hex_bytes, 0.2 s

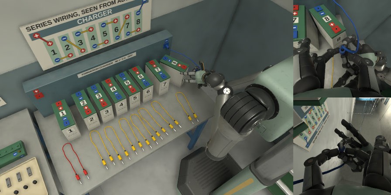R 319 968 854, -82 -50 -27, 31 0 -95, 13, tips 0 -16 129, 23 88 141, 0 14 132, -23 77 145. L 319 964 850, -17 64 75, 96 -5 26, 9, tips 0 15 144, 23 -84 142, 0 -12 146, -23 -78 145. Base. Camera 1918, 2 82 57, 100 -2 0

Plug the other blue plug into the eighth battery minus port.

800800800800800800D698007BF80180081E7EB8008457FB8008287E5800800800800800800FFF80080080080083E81D800800800800800800800800800
